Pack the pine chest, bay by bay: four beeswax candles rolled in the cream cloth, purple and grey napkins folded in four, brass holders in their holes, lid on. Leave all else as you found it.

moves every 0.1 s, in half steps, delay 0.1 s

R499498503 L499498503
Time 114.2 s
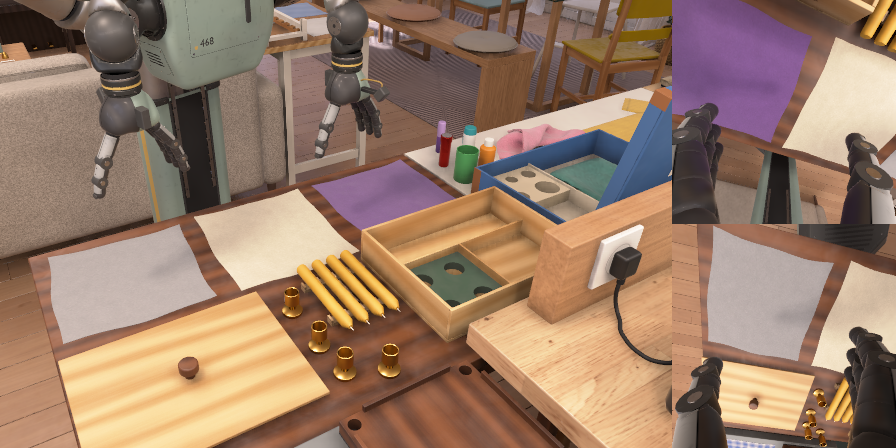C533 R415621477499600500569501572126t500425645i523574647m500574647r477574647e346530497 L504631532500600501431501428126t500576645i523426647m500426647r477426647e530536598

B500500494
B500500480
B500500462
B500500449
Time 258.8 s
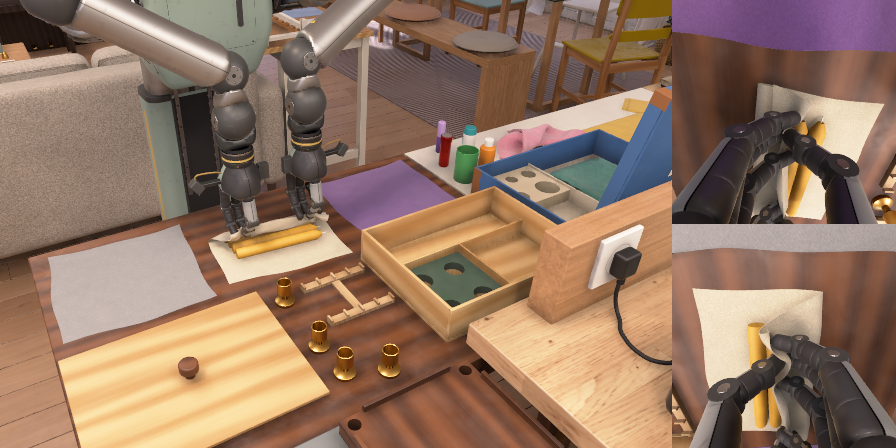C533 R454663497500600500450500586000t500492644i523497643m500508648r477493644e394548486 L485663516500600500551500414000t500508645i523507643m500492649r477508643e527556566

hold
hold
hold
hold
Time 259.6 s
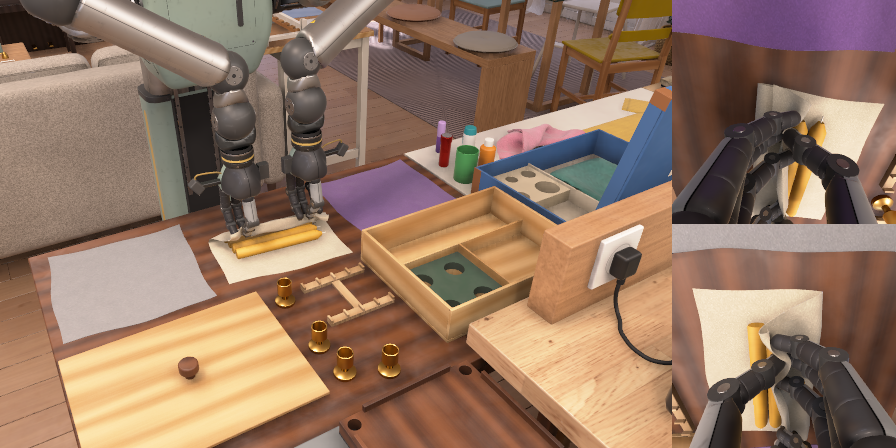C533 R454663497500600500450500586000t500492644i523497643m500508648r477493644e394548486 L485663516500600500551500414000t500508645i523507643m500492649r477508643e527556566

hold
hold
hold
hold
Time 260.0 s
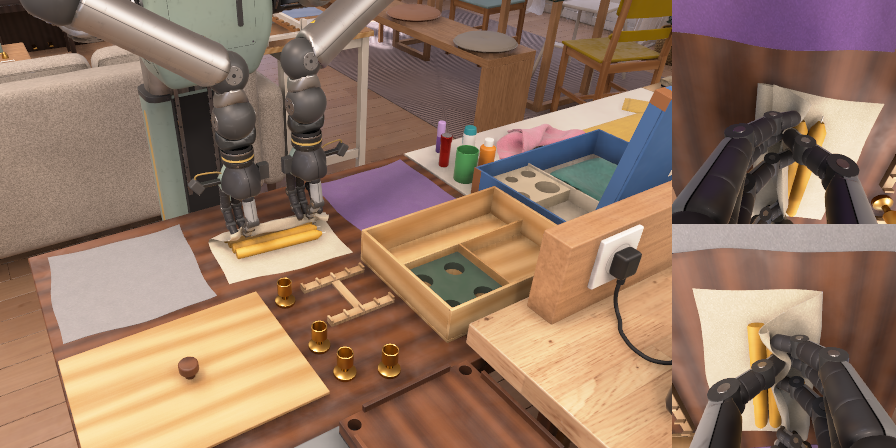C533 R454663497500600500450500586000t500492644i523497643m500508648r477493644e394548486 L485663516500600500551500414000t500508645i523507643m500492649r477508643e527556566

hold
hold
hold
hold
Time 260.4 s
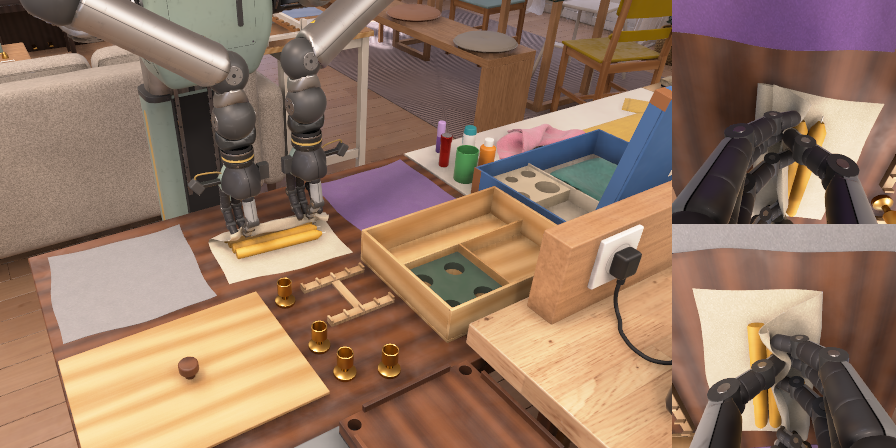C533 R454663497500600500450500586000t500492644i523497643m500508648r477493644e394548486 L485663516500600500551500414000t500508645i523507643m500492649r477508643e527556566

hold
hold
hold
hold
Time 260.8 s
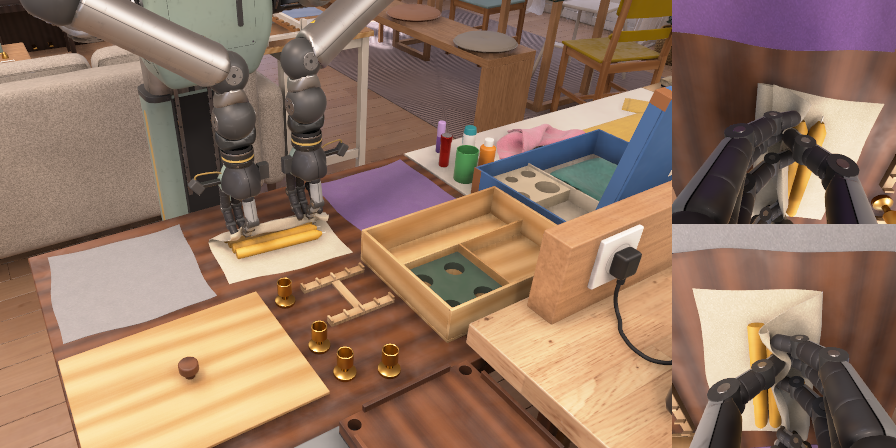C533 R454663497500600500450500586000t500492644i523497643m500508648r477493644e394548486 L485663516500600500551500414000t500508645i523507643m500492649r477508643e527556566

hold
hold
hold
hold
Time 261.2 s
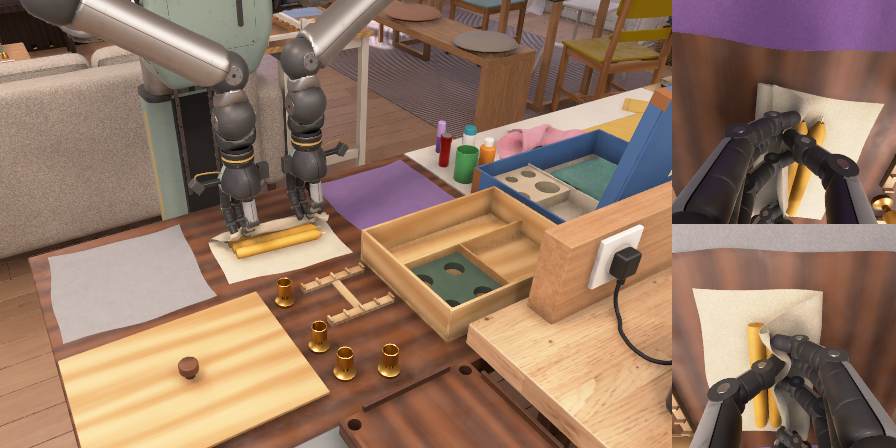C533 R454663497500600500450500586000t500492644i523497643m500508648r477493644e394548486 L485663516500600500551500414000t500508645i523507643m500492649r477508643e527556566

hold
hold
hold
hold
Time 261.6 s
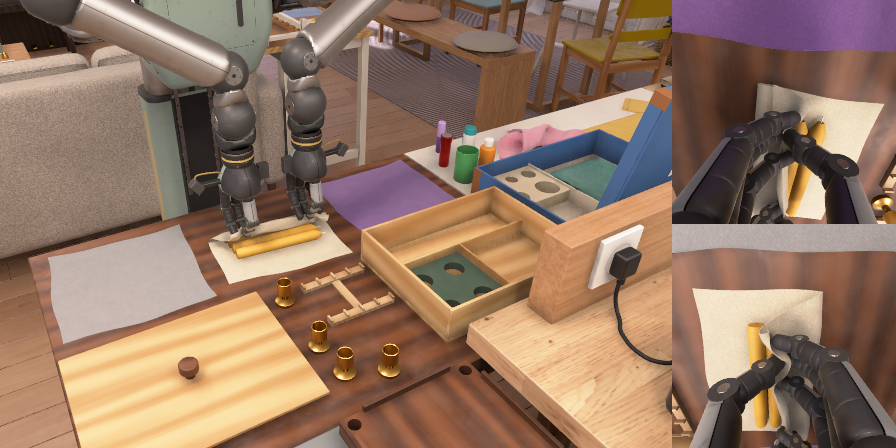C533 R454663497500600500450500586000t500492644i523497643m500508648r477493644e394548486 L485663516500600500551500414000t500508645i523507643m500492649r477508643e527556566

hold
hold
hold
hold
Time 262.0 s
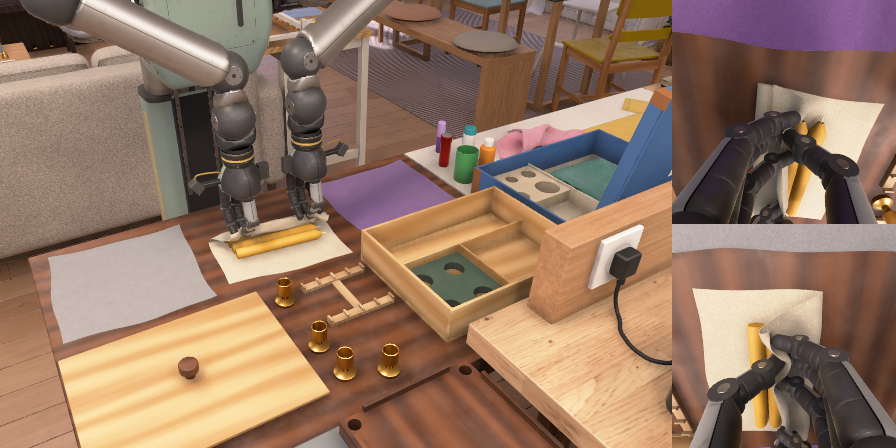C533 R454663497500600500450500586000t500492644i523497643m500508648r477493644e394548486 L485663516500600500551500414000t500508645i523507643m500492649r477508643e527556566

hold
hold
hold
hold
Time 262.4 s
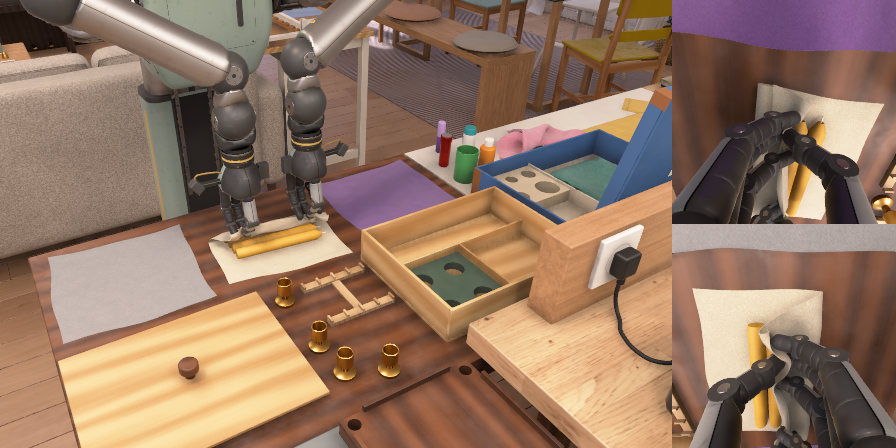C533 R454663497500600500450500586000t500492644i523497643m500508648r477493644e394548486 L485663516500600500551500414000t500508645i523507643m500492649r477508643e527556566

hold
hold
hold
hold
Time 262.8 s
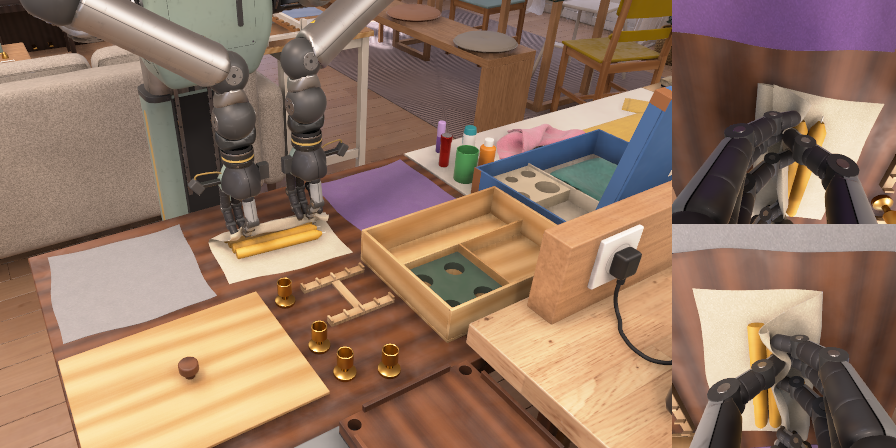C533 R454663497500600500450500586000t500492644i523497643m500508648r477493644e394548486 L485663516500600500551500414000t500508645i523507643m500492649r477508643e527556566

hold
hold
hold
hold
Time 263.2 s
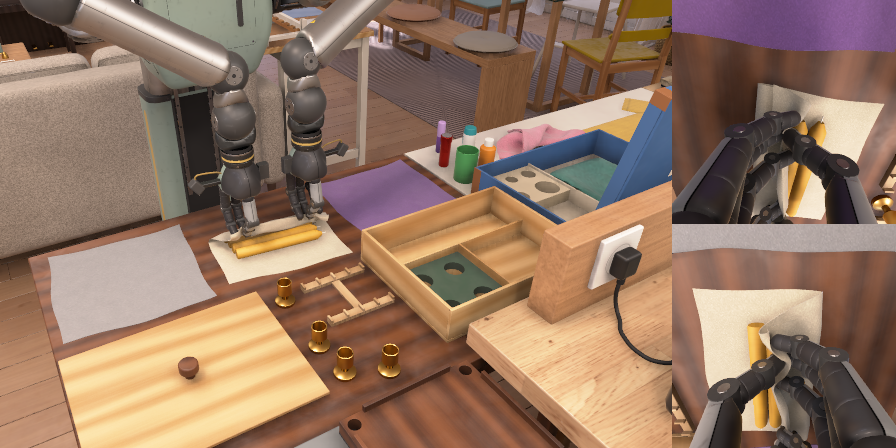C533 R454663497500600500450500586000t500492644i523497643m500508648r477493644e394548486 L485663516500600500551500414000t500508645i523507643m500492649r477508643e527556566

hold
hold
hold
hold
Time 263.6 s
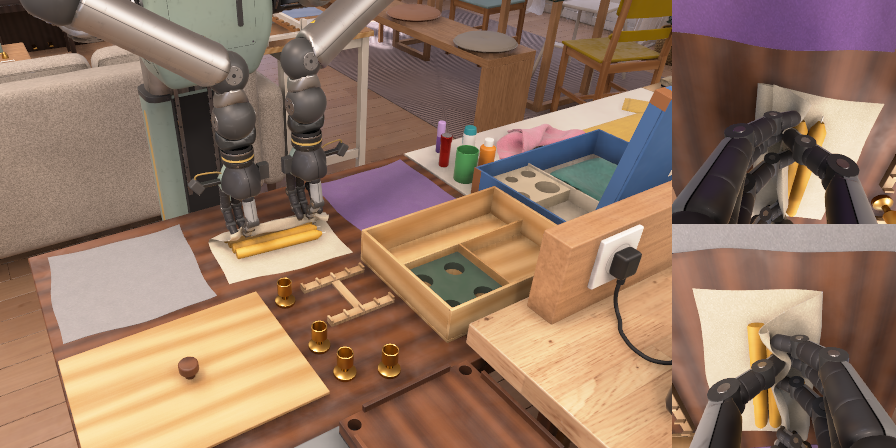C533 R454663497500600500450500586000t500492644i523497643m500508648r477493644e394548486 L485663516500600500551500414000t500508645i523507643m500492649r477508643e527556566

hold
hold
hold
hold
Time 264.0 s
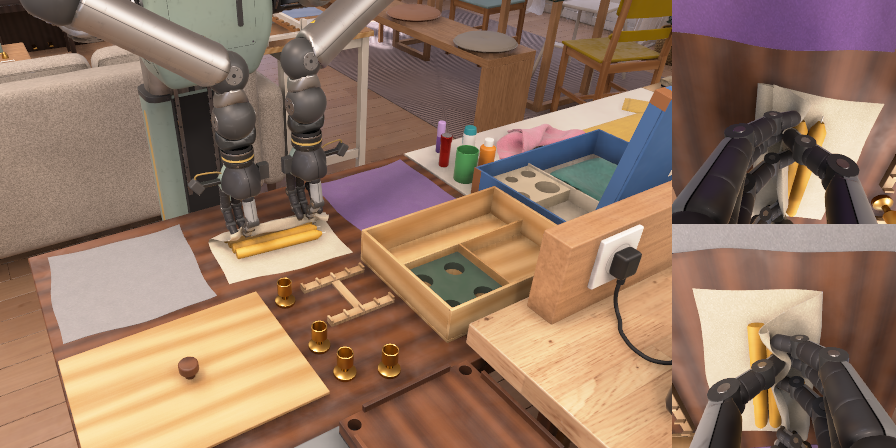C533 R454663497500600500450500586000t500492644i523497643m500508648r477493644e394548486 L485663516500600500551500414000t500508645i523507643m500492649r477508643e527556566

hold
hold
hold
hold
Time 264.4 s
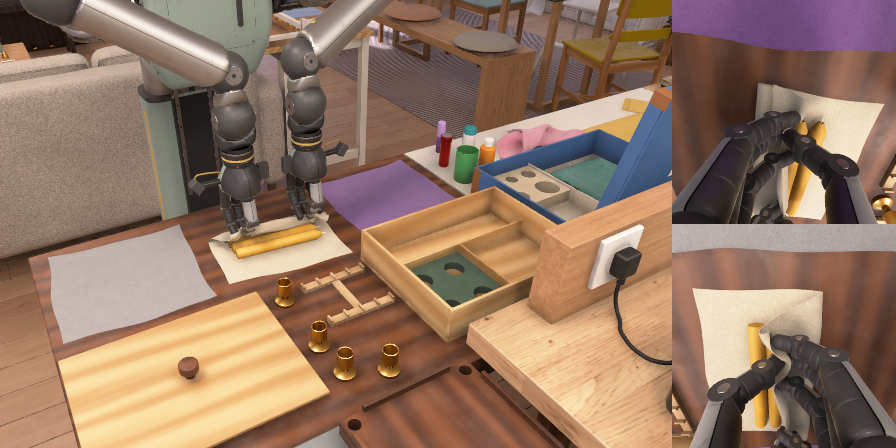C533 R454663497500600500450500586000t500492644i523497643m500508648r477493644e394548486 L485663516500600500551500414000t500508645i523507643m500492649r477508643e527556566

Rt500512494i500501500m500487495r500500499 Lt500485492i500499500m500515494r500499500
Rt500504497i500507501m500494496r500508501 Lt500494496i500491502m500507496r500491502
Rt500493500i500516503m500505498r500518503 Lt500506499i500485503m500495498r500481504
Rt500486502i500516503m500511499r500521503 Lt500513500i500480503m500488498r500478503
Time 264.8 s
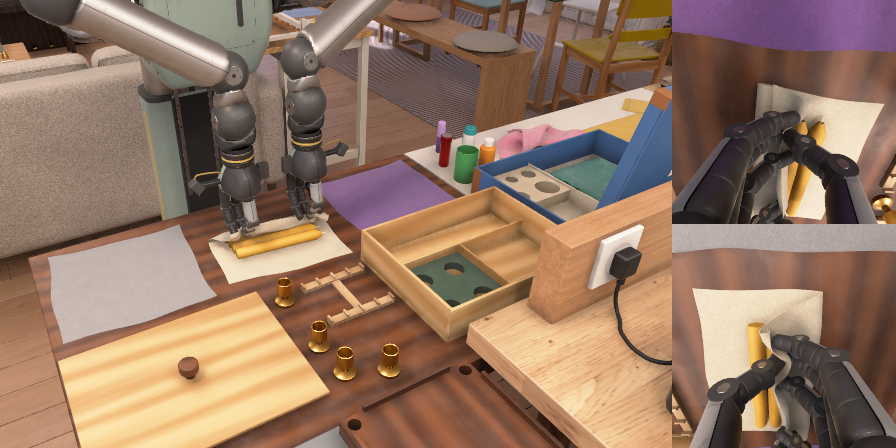C533 R454663497500600500450500586000t500492644i523498643m500509648r477495643e394548486 L485663516500600500551500414000t500508645i523505643m500492649r477506643e527556566

Rt500485502i500517503m500512500r500516502 Lt500515501m500487498r500484502
Ri500511501m500509500r500513501 Li500485501m500490499r500486501
Rt500495500m500504500 Lt500506501i500491501m500496500
Lt500502500
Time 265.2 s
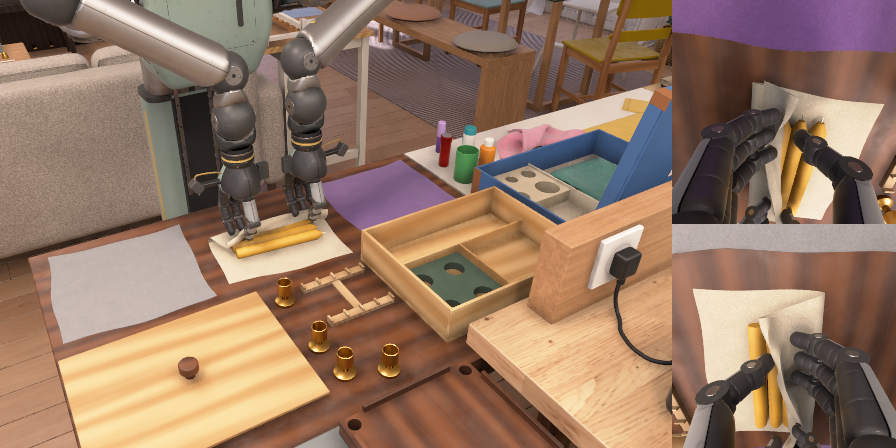C533 R454663497500600500450500586021t500480645i523517647m500519647r477515646e394548486 L485663516500600500551500414022t500520645i523486646m500481646r477485646e527556566

hold
hold
hold
hold
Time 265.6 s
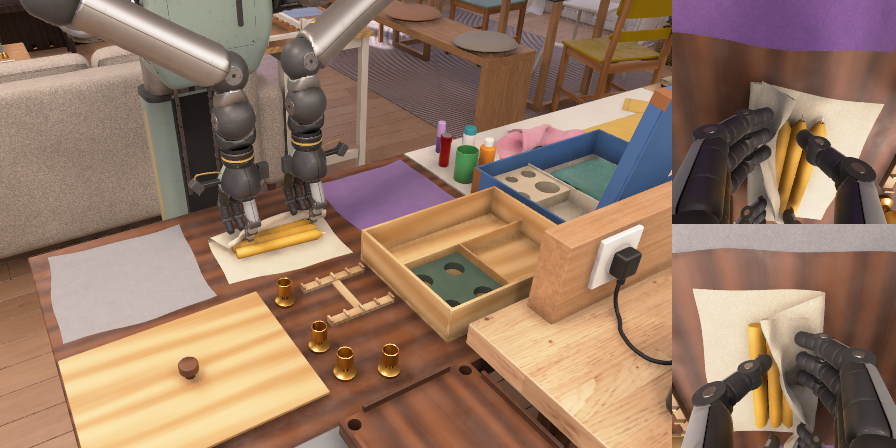C533 R454663497500600500450500586024t500478645i523520646m500520647r477520647e394548486 L485663516500600500551500414025t500522645i523481647m500479647r477480646e527556566

L498498501499500498500
hold
R503500501495500498500 L499500498494502496500
R504500500491500496500 L498500496491500496500e494496496
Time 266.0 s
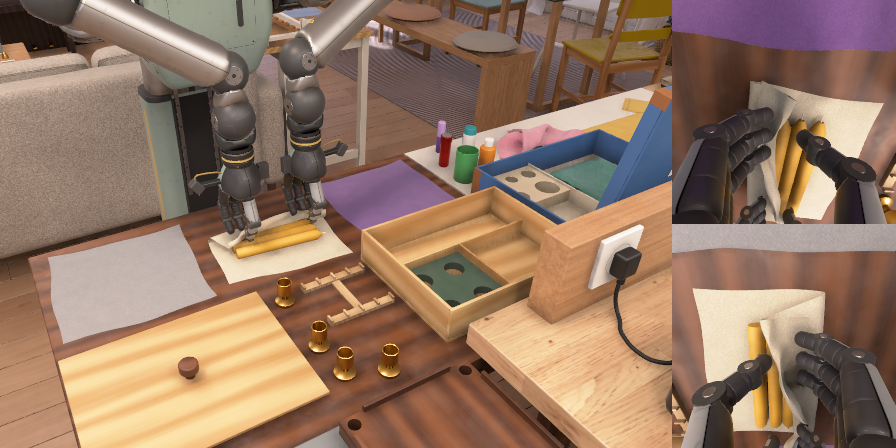C533 R454663497500600500450500586024t500478645i523520646m500520647r477520647e394548486 L485663515501600500551499414025t500522645i523481647m500479647r477480646e527556565

R505500497 L501498493
R505500493 L504498489497500499500
R507500487 L507500487
R507498487 L507500487
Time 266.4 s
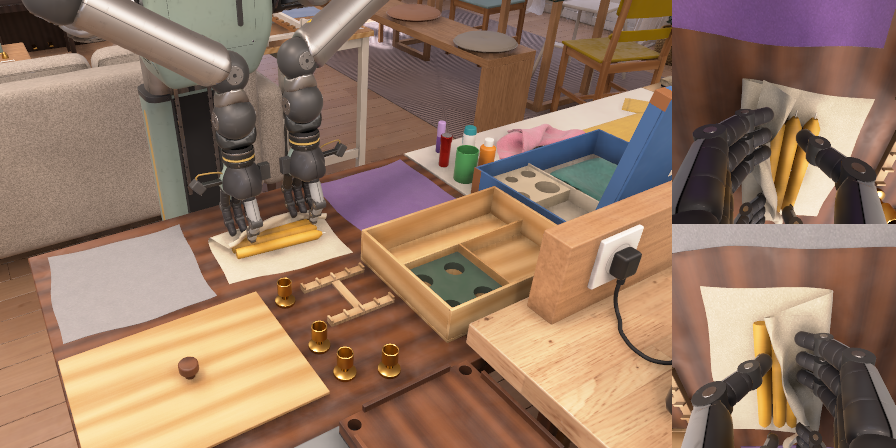C533 R455663496502600496450505586024t500478645i523520646m500520647r477520647e394548486 L485663513503600495550495414025t500522645i523481647m500479647r477480646e526555565

R508498489499500498500 L504498487
R506498490 L504498487
R507498487e511498504 L507498487
R508498489 L507500487
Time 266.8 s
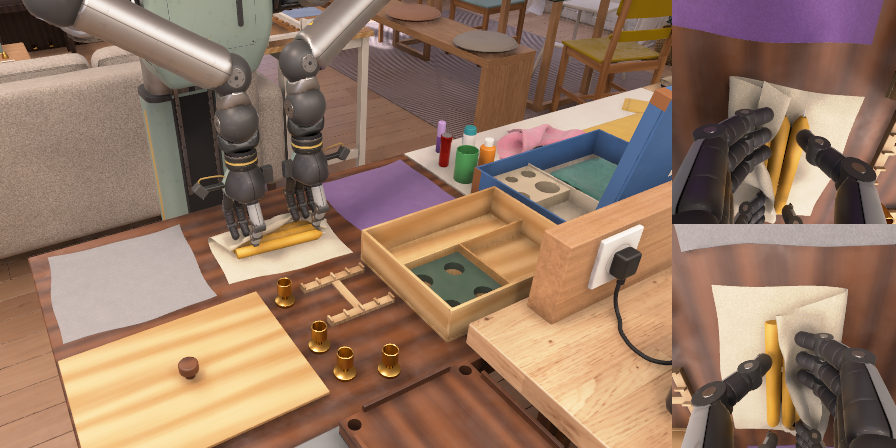C533 R457664493503600496450505586024t500478645i523520646m500520647r477520647e395549486 L486663510503600495550495414025t500522645i523481647m500479647r477480646e525556564

R508498489 L507500487
R506498490 L505498488
R506498490 L504496487
R506498490 L505498488
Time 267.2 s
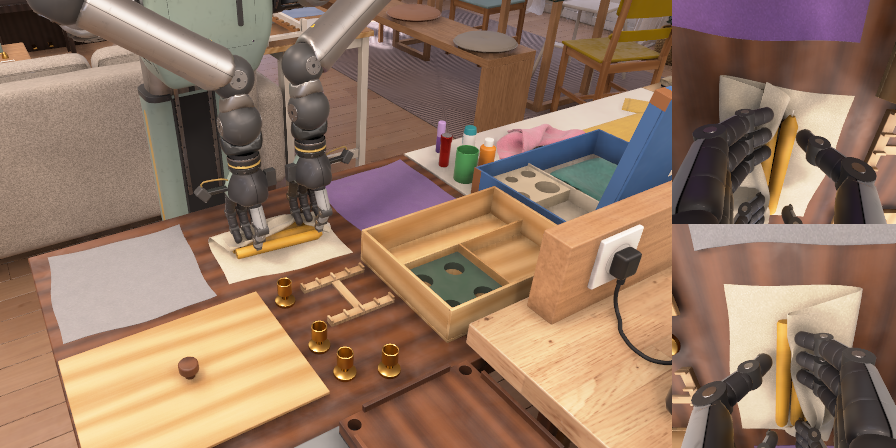C533 R458663490503600496450505586024t500478645i523520646m500520647r477520647e396548486 L488664507503600495550495414025t500522645i523481647m500479647r477480646e524556563

R505498493 L504498491
R504498495 L504498494
hold
R500498500 L500500500
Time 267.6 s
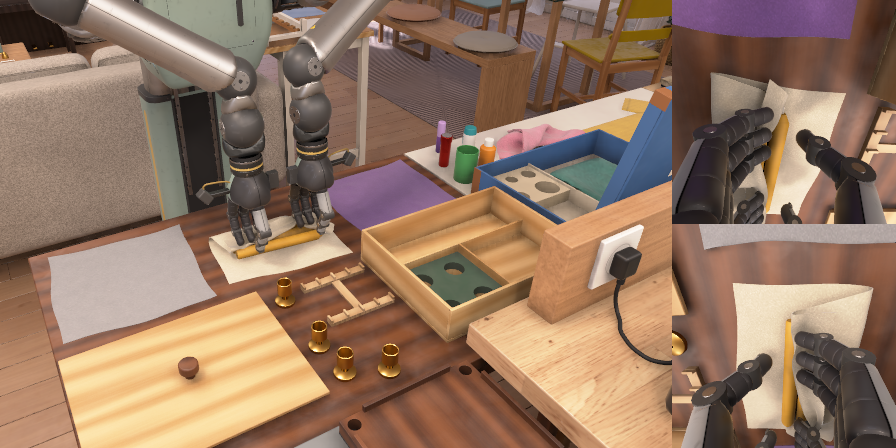C533 R460663488503600496450505586024t500478645i523520646m500520647r477520647e397549487 L489663504503600495550495414025t500522645i523481647m500479647r477480646e523557562

hold
hold
hold
hold
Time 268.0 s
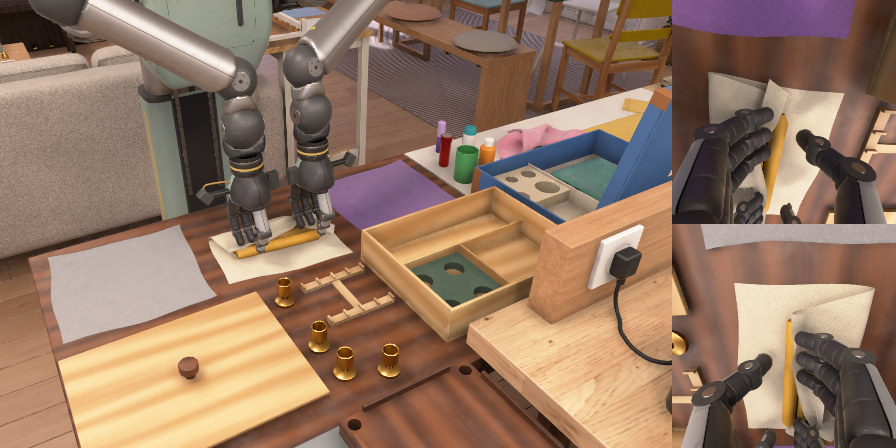C533 R460663488503600496450505586024t500478645i523520646m500520647r477520647e397549487 L489664504503600495550495414025t500522645i523481647m500479647r477480646e523557562

hold
hold
hold
hold
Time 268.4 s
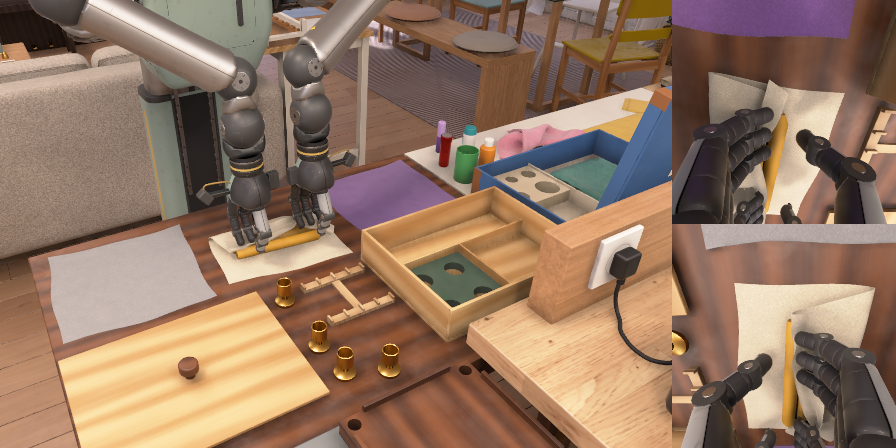C533 R460663488503600496450505586024t500478645i523520646m500520647r477520647e397549487 L489664504503600495550495414025t500522645i523481647m500479647r477480646e523557562

hold
hold
hold
hold
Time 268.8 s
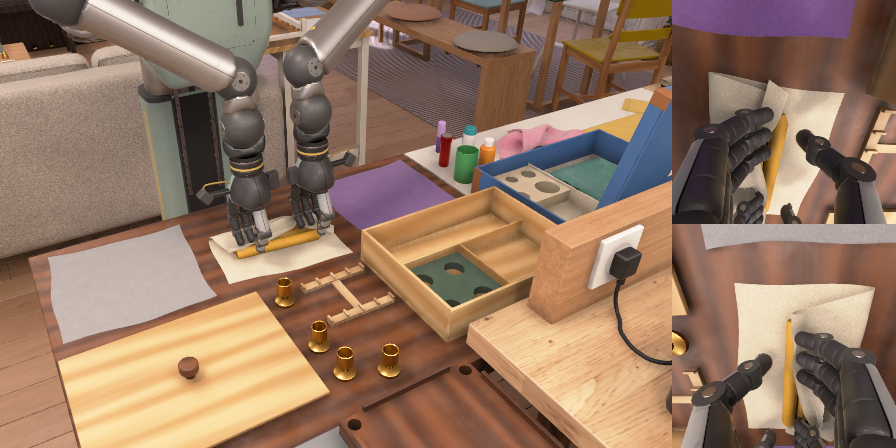C533 R460663488503600496450505586024t500478645i523520646m500520647r477520647e397549487 L489664504503600495550495414025t500522645i523481647m500479647r477480646e523557562

hold
hold
hold
hold
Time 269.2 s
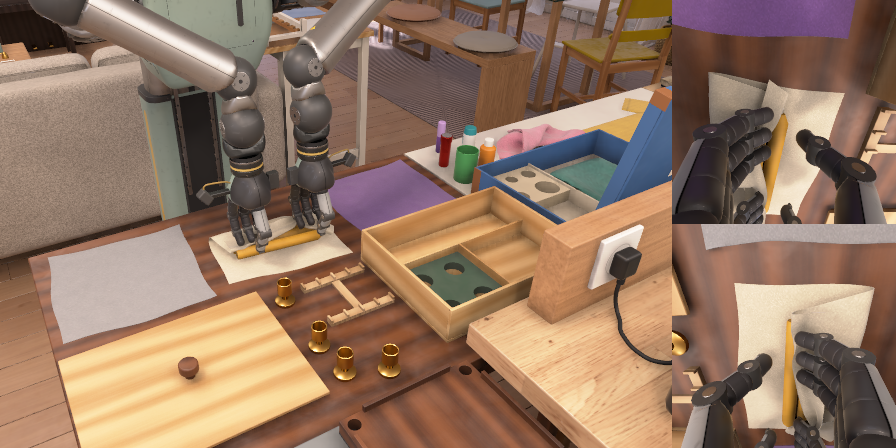C533 R460663488503600496450505586024t500478645i523520646m500520647r477520647e397549487 L489664504503600495550495414025t500522645i523481647m500479647r477480646e523557562

hold
hold
hold
hold
